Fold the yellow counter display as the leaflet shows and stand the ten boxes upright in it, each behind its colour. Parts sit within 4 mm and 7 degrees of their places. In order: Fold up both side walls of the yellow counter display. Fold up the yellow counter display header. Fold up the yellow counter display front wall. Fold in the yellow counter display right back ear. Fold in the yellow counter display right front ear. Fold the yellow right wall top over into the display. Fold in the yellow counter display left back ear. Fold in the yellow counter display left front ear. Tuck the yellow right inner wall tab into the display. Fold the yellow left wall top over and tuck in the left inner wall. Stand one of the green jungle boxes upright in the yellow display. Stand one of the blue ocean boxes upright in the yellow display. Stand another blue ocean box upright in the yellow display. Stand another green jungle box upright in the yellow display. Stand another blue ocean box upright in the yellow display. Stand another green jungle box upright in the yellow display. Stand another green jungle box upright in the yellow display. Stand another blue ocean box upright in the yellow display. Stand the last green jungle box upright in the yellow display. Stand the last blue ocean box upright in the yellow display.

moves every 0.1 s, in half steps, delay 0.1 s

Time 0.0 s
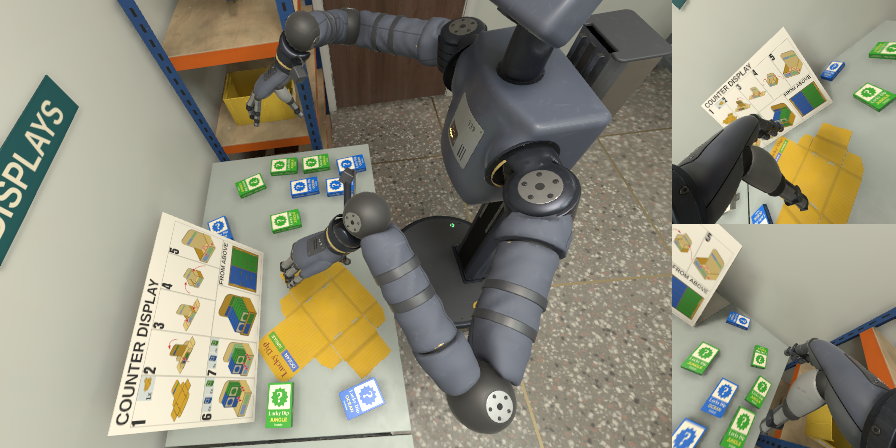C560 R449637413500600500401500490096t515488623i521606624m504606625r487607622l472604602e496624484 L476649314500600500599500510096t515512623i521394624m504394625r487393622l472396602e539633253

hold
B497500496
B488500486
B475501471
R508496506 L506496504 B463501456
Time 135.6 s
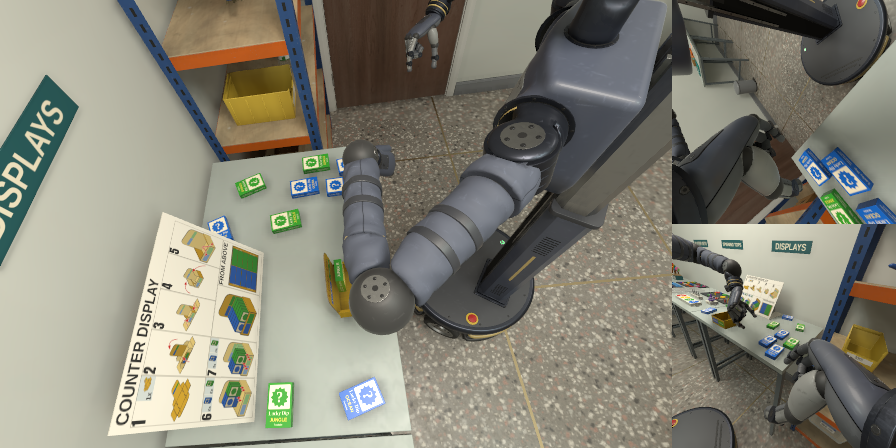C560 R550652472502582443410477464048t515503624i515590626m506544574r490540566l479539560e649611513 L505668390461571558408464483043t515493624i515414626m506457574r490460566l478461559e506611282

B500499512
B499499523
R497500499 L499500498 B500499533
B500499542
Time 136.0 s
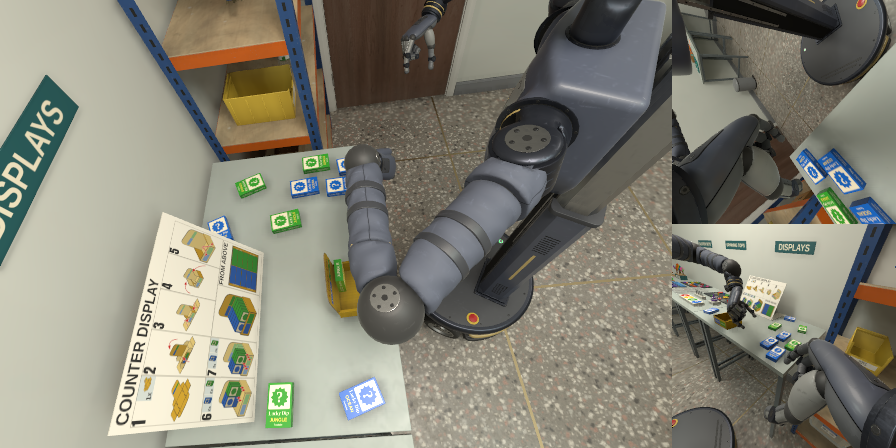C560 R546652470504582443411477460048t515503624i515590626m506544574r490540566l479539560e645611515 L505667385458571557409464479043t515493624i515414626m506457574r490460566l478461559e508611280

L499500498500498500500 B500499551
R499498498 B500499559
B500499566
R499500498 L499500498 B500499571
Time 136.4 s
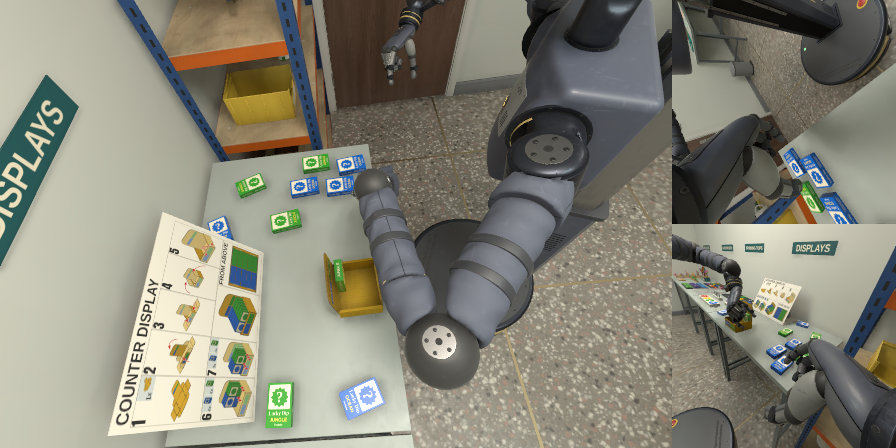C560 R532652458513582445419477447048t515503624i515590626m506544574r490540566l479539560e624611518 L505667368450571549414464464043t515493624i515414626m506457574r490460566l478461559e524611266

R499500498500498500500 B500499576
R499500498 B500499579
B500499581
B500499581
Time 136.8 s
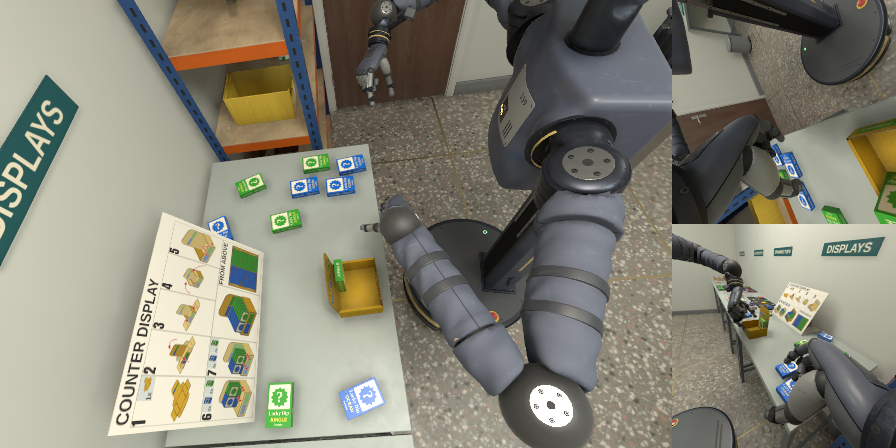C560 R516652438525582449434477429048t515503624i515590626m506544574r490540566l479539560e592612518 L510667345440571536424464446043t515493624i515414626m506457574r490460566l478461559e551611249

B501499581
B501499579
B501499575
B500499570
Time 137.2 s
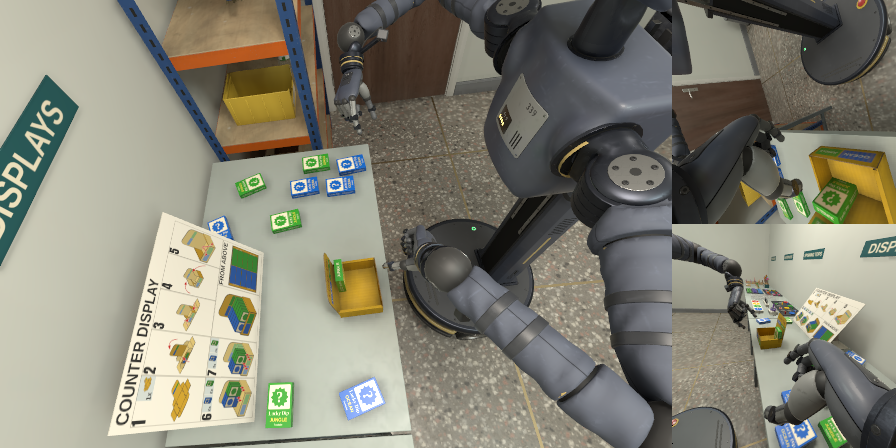C560 R504652414537582457452477415048t515503624i515590626m506544574r490540566l479539560e559612509 L520667322433571521439464429043t515493624i515414626m506457574r490460566l478461559e583611239

B500499564
B501499557
R501500502 B501499548
B501499539
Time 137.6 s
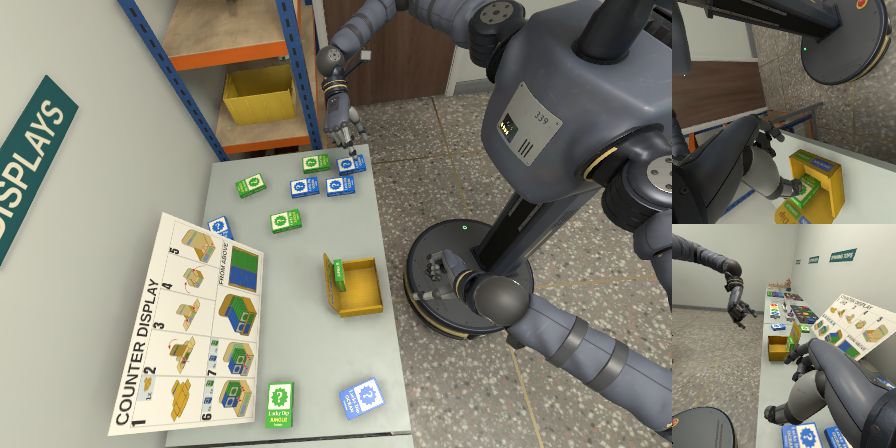C560 R500652394544582464468477408048t515503624i515590626m506544574r490540566l479539560e535612497 L532667306430571509453464419043t515493624i515414626m506457574r490460566l478461559e611611236

R499500503 L499500503 B500499529
B501499519
R501500504500502500500 B501499509
hold
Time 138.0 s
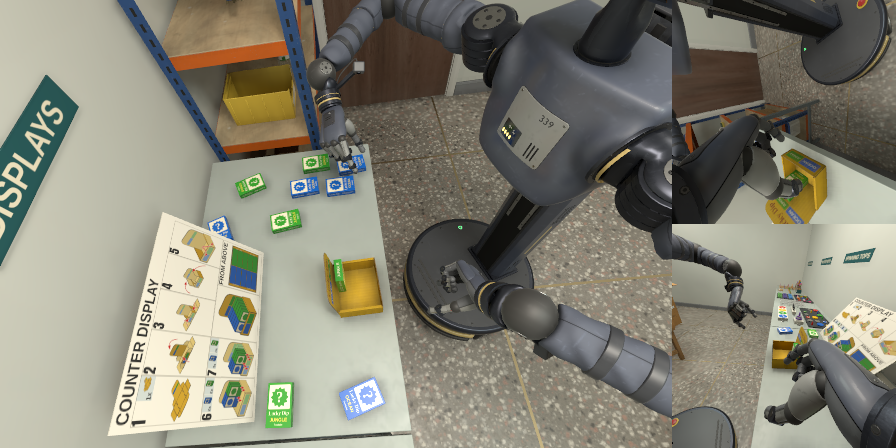C560 R499652386546582468476477406048t515503624i515590626m506544574r490540566l479539560e524612490 L538667301430571503459464416043t515493624i515414626m506457574r490460566l478461559e623611237

L498500501
hold
hold
B500500500
R500508500e500508500 L500508500e500508500
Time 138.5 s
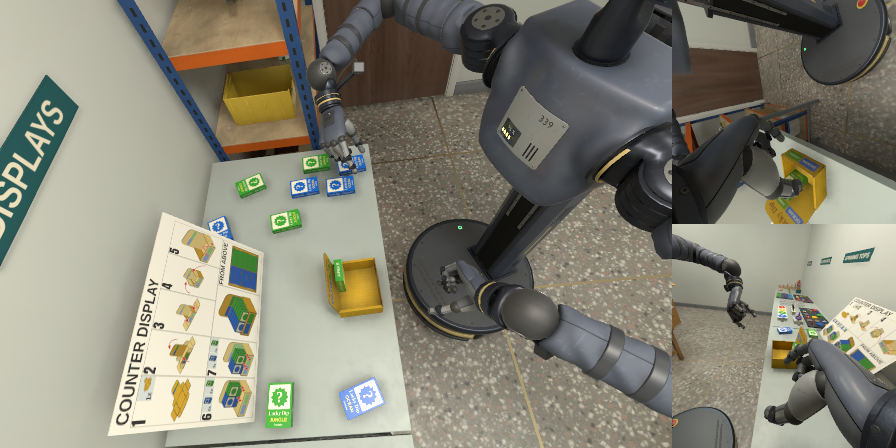C560 R498652386546582467475477406048t515503624i515590626m506544574r490540566l479539560e524612490 L538667301430571503460464416043t515493624i515414626m506457574r490460566l478461559e624611237

R500522500e500522500 L500522500e500522500
R500538500e500536500 L500538500e500536500
R500548500e500542500 L500548500e500544500
R500552500e500544500 L500552500e498546501
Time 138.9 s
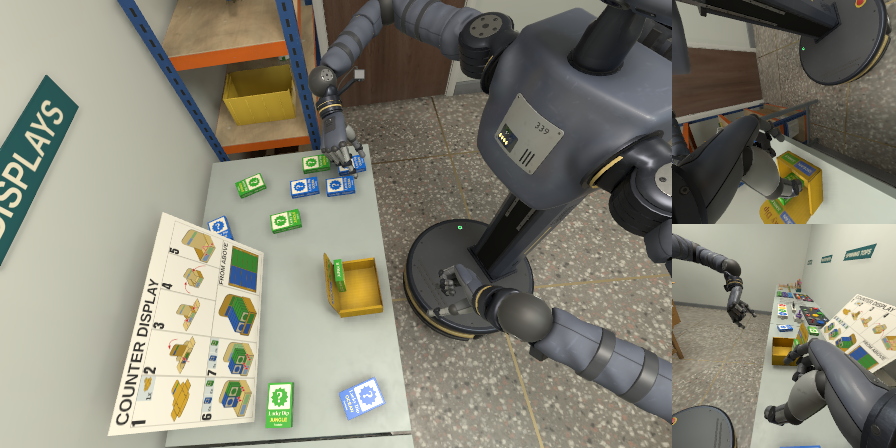C560 R498658386546582467475477406048t515503624i515590626m506544574r490540566l479539560e524616490 L538673301430571503460464416043t515493624i515414626m506457574r490460566l478461559e624615237

R500546500e500544500 L500546500e500542500
R500538500e500540500 L500538500e500538500
R500532500e500536500 L500534500e500536500
R500524500e500532500 L500524500e502534499
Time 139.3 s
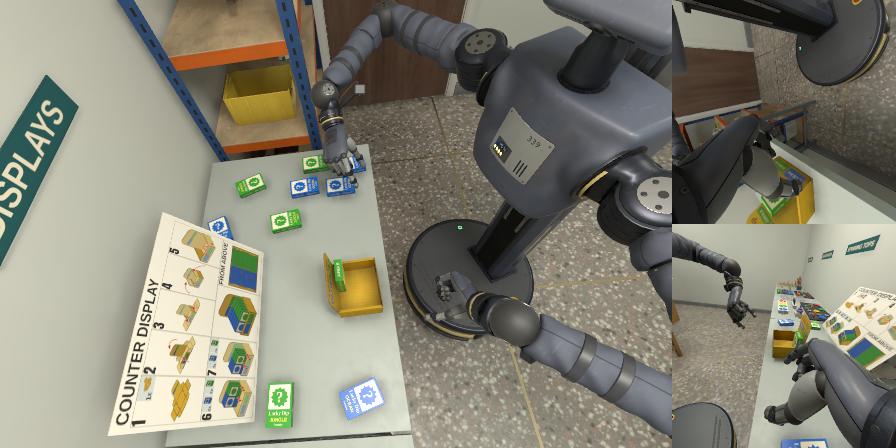C560 R498667386546582467475477406048t515503624i515590626m506544574r490540566l479539560e524625489 L538683301430571503460464416043t515493624i515414626m506457574r490460566l478461559e624624237

Re500522500
hold
hold
hold
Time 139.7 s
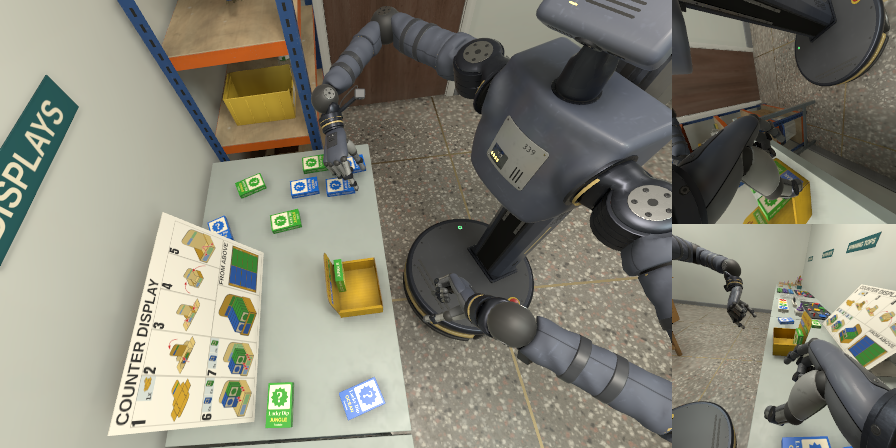C560 R498669386546582467475477406048t515503624i515590626m506544574r490540566l479539560e524630490 L538685301430571503460464416043t515493624i515414626m506457574r490460566l478461559e624629237

hold
R487510507503496503500
R473520514509490507500
R458530519515484512500
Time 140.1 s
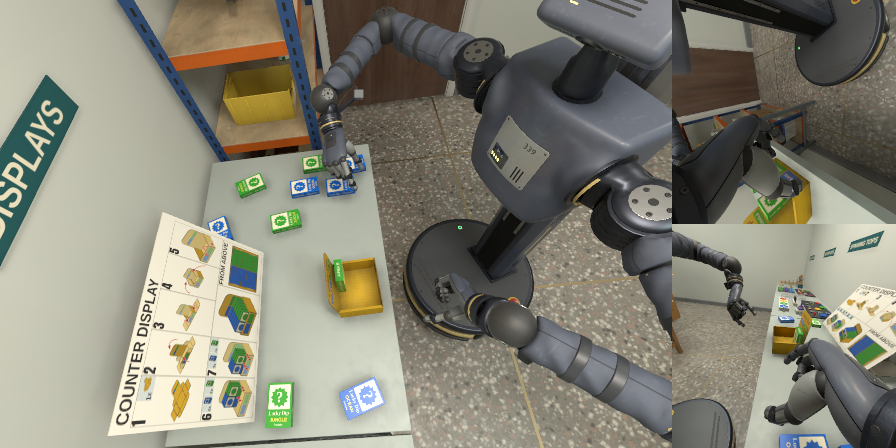C560 R497671387546584470477478405048t515503624i515590626m506544574r490540566l479539560e524630489 L538685301430571503460464416043t515493624i515414626m506457574r490460566l478461559e624629237

R445538526518482515500
R439540530519480519500
R437540533518478521500
R437538533518478521500
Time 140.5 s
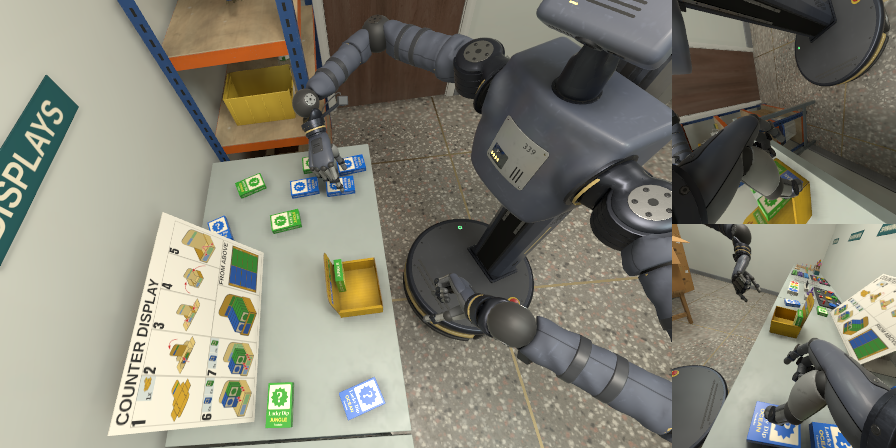C560 R485679393539591487493489401048t515503624i515590626m506544574r490540566l479539560e517632484 L538685301430571503460464416043t515493624i515414626m506457574r490460566l478461559e624629237

R441538530516480520500e470502468
R457536522512484515500e479498478
R475532513508490512500
R489520506505494507500
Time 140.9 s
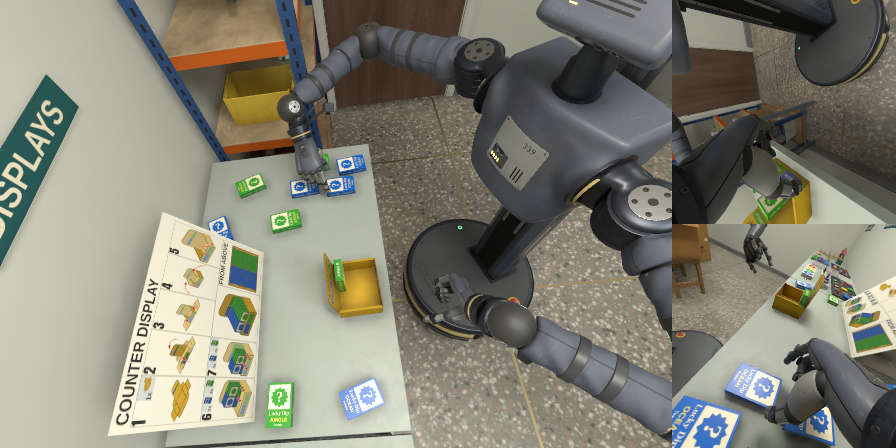C560 R474687400528596501507499400048t515503624i515590626m506544574r490540566l479539560e512632478 L538685301430571503460464416043t515493624i515414626m506457574r490460566l478461559e624629237

hold
hold
hold
R500518500t500503500
R500534500t500507500i500495500m500500499r500500499l500500499
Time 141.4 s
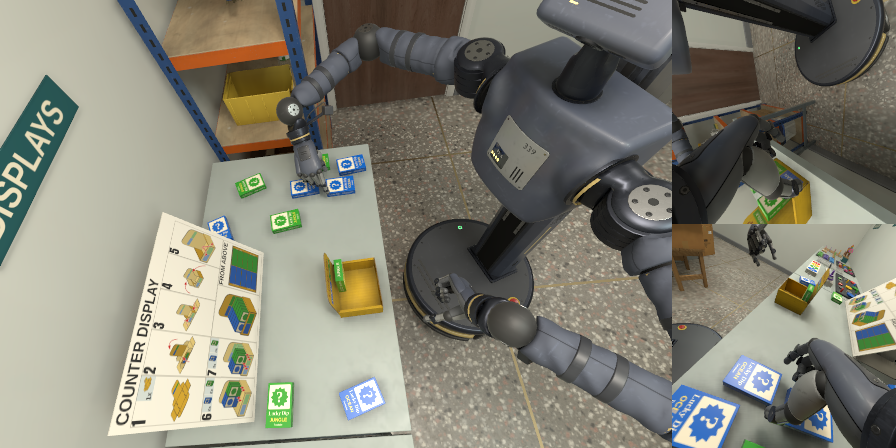C560 R473689400526597502509500400048t515503624i515590626m506544574r490540566l479539560e511633477 L538685301430571503460464416043t515493624i515414626m506457574r490460566l478461559e624629237

R499542498t500502500i500500499m500500501r500500501l500501500
R499536498501502502500t500506500i500495500m500500499r500500499l500500499
R500522500t500499500i499500500m500500501r500500501l500500501
Ri500499500 L502500499
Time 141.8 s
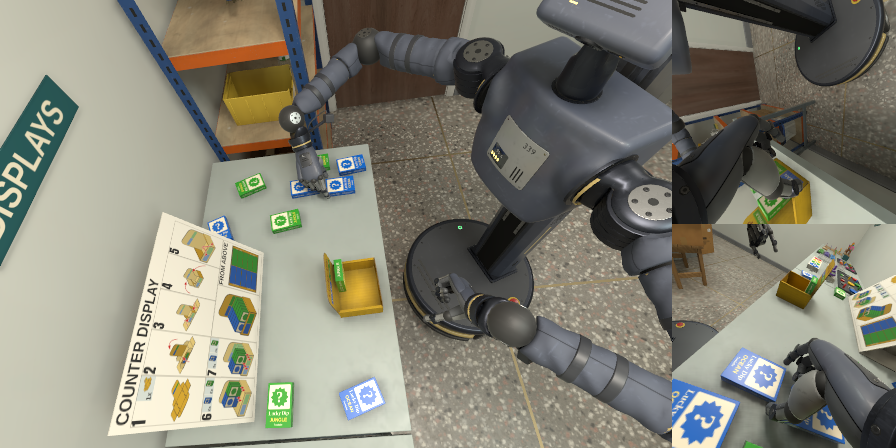C560 R472697400526597502508500400043t515508624i515588625m506543574r490540566l479539559e511636476 L538685301430571503460464416043t515493624i515414626m506457574r490460566l478461559e624629237

Ri500501500
Rt500504500i500496500
Rt500512500i500488500
hold
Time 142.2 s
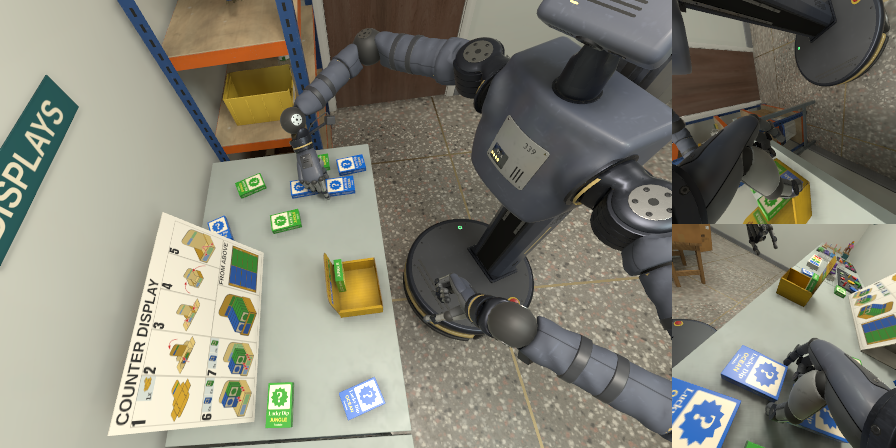C560 R473698400525597502508500400043t515507624i515587625m506543574r490540566l479539560e511636476 L538685301430571503460464416043t515493624i515414626m506457574r490460566l478461559e624629237

Rt500510500i500488500
Rt500501500i501497500m500500499r500500499l500500499
Rt500506499i501493499m500500497r500500497l501500497
R500496500t501508499i502492499
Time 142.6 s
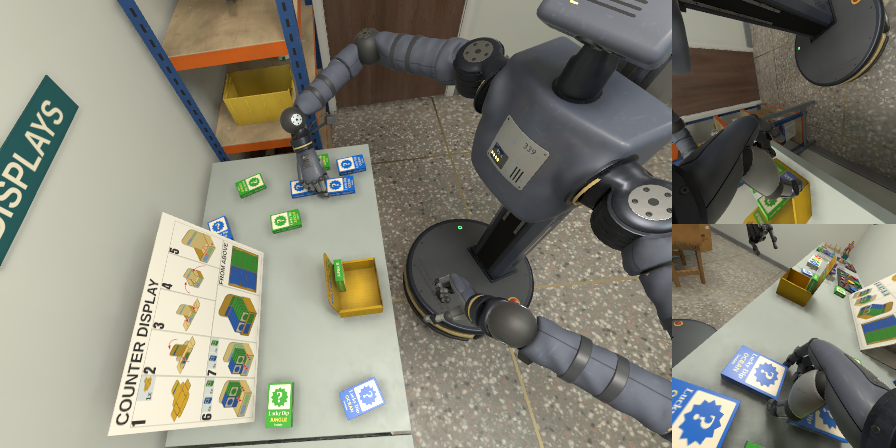C560 R472697400525597502508500400034t515513625i514580626m506544574r490540566l479539560e511636476 L538685301430571503460464416043t515493624i515414626m506457574r490460566l478461559e624629237

R501476497t501510499i501491499m500500497r500500497
R504452492499500503500m500500497r500500497l501500497
R513430476499498515500m500500497
R522418460497498527500m500500497r500500497
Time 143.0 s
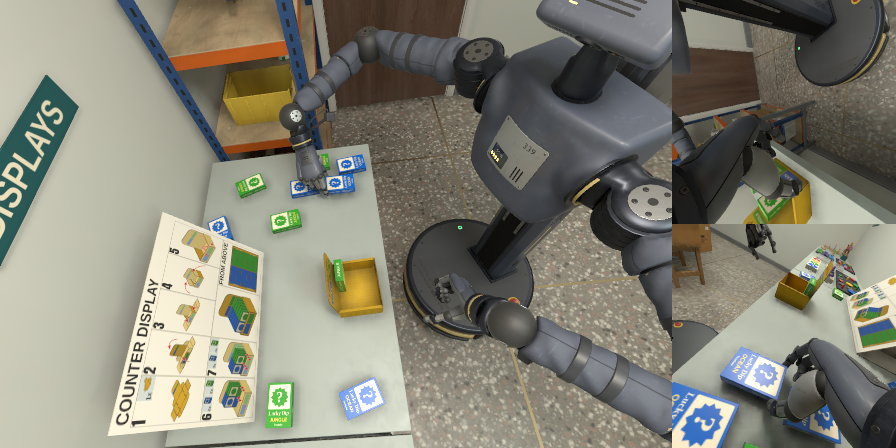C560 R473692399524597502508500400034t515513624i515580625m506544570r490540563l479539557e511634477 L538685301430571503460464416043t515493624i515414626m506457574r490460566l478461559e624629237

R527420446498500535500m500500497r500500497l500500498
R532434435496500537500e502472506
R536448428496500537500m500500497r500501497l500500498
R538460423496500537500
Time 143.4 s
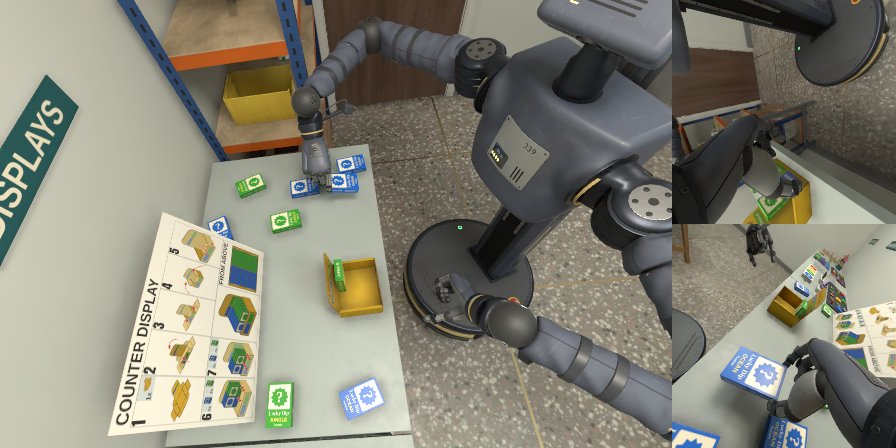C560 R476678390505600501508501400034t515513624i515580625m506544567r491540560l479539554e513629479 L538685301430571503460464416043t515493624i515414626m506457574r490460566l478461559e624629237

R538468421496500537500m500500497l500501498
R538474421494500538500
R536480423496498537500m500501498r499501499
R536484423496498537500
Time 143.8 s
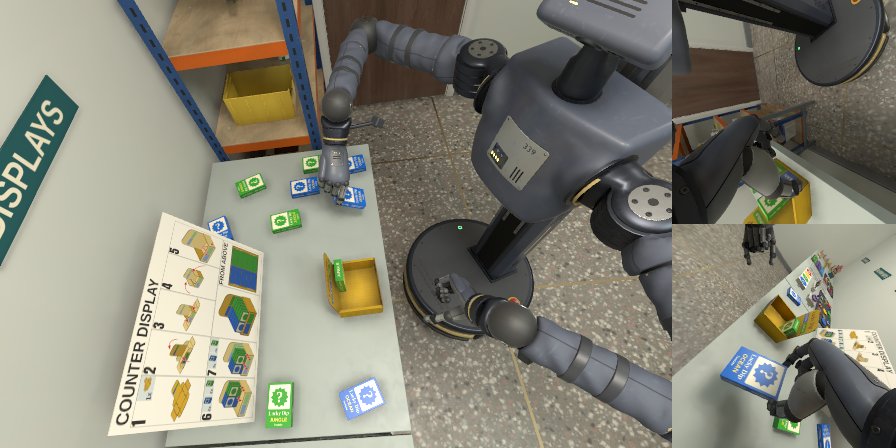C560 R484669372473596498508500400034t515513624i515580625m506544564r491541557l479540552e508626474 L538685301430571503460464416043t515493624i515414626m506457574r490460566l478461559e624629237

R535488424496500537500r499501499l500501499
R535490424494500538500e458504424
R533490427494500538500e460502410
R531488427495500540500e461508403
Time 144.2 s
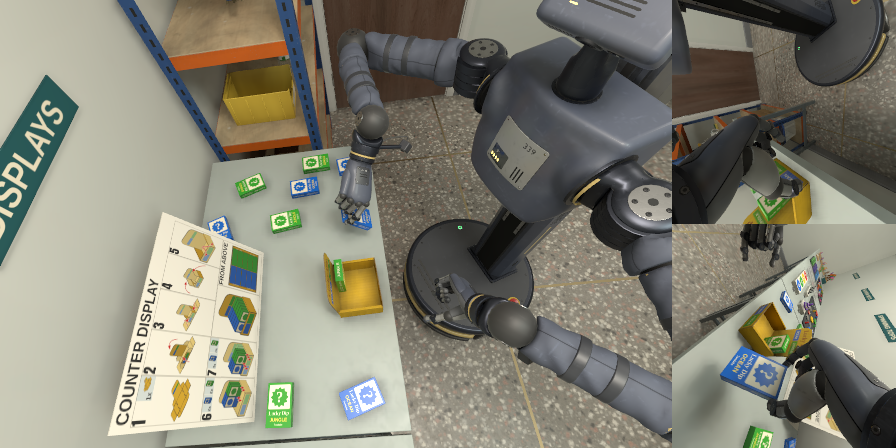C560 R491666355448585495509500400034t515513624i515580625m506545563r490542556l478541551e499627460 L538685301430571503460464416043t515493624i515414626m506457574r490460566l478461559e624629237

R529488426497500539500
R529490426496500537500
R526492429496500537500
R524492430495500540500
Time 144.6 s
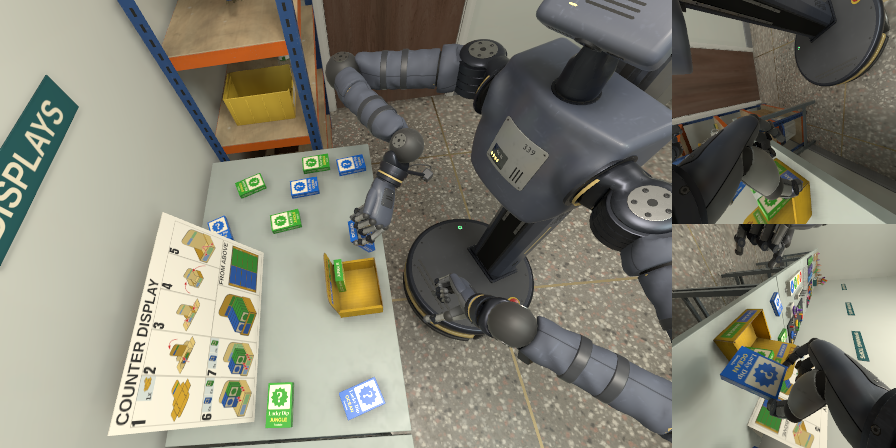C560 R496663339427568493509500400034t515513624i515580625m506545563r490542556l478541551e492629438 L538685301430571503460464416043t515493624i515414626m506457574r490460566l478461559e624630237

R521492429495498540500
R518494430496498537500
R509496431496500537500e510504409
R501500432494500538500e515500416
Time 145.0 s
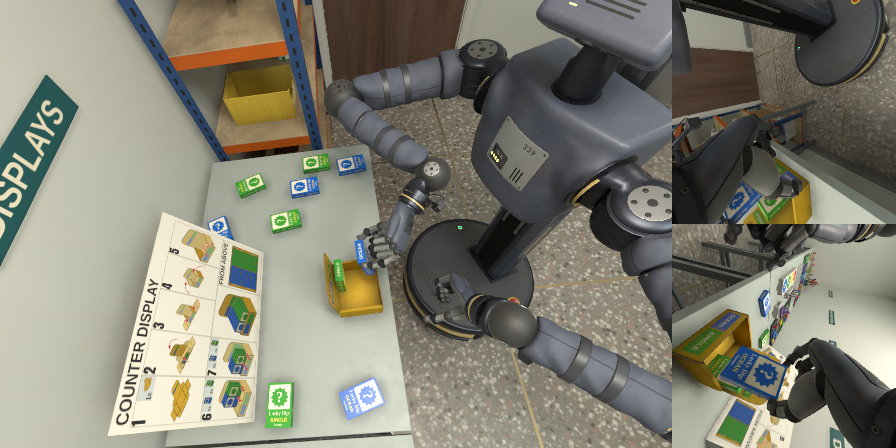C560 R500661324411544491510500400034t515513624i515580625m506545563r490542556l478541551e491632415 L538685301430571503460464416043t515493624i515414626m506457574r490460566l478461559e624630237

R488508436495498540500
R474516445496498537500
R466520463497500527500
R465522480497500516500
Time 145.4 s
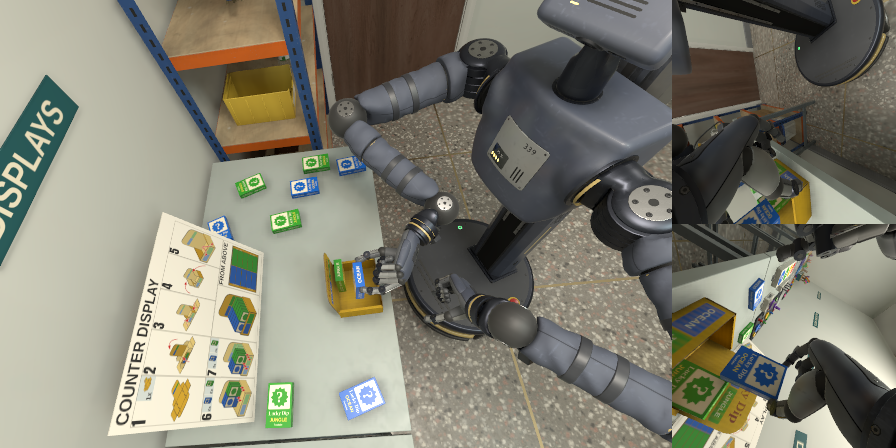C560 R498661310402517490510499401034t515513624i515580625m506545563r490542556l478541551e494633401 L538685300430571503460464416043t515493624i515414626m506457574r490460566l478461559e624629237

R478514493499498509500
R491506499
hold
R500500500
